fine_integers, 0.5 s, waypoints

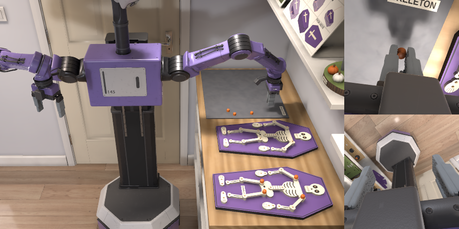R 343 -267 286, 0 0 -100, -38 -93 0, 94. L -35 714 59, 0 1 -100, 100 0 0, 14. Base. Camera 1558 216 1146, -81 0 -59, 0 100 -1
34261,-26749,28648,30817,-6062,39,9400,-3470,71361,5916,-22196,-22167,-66,1445,0,0,0

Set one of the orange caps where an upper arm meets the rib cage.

34303,-26750,28646,30809,-6061,25,9400,10354,74984,7346,-22204,-22185,-67,0,-5,0,-4
